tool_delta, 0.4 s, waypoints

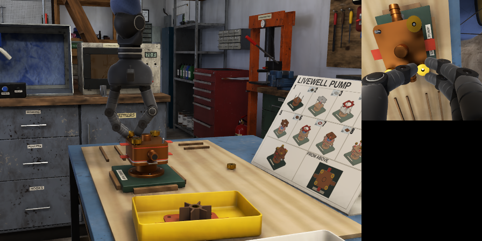R -126 196 1060, 0 100 0, -100 0 -6, 12, tips 0 -19 176, 15 15 177, -15 16 177. Base. Camera 331, 0 16 99, 100 -1 0

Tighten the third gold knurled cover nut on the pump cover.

R502502500500500589488t500507497i500498499m500496498 B500500500
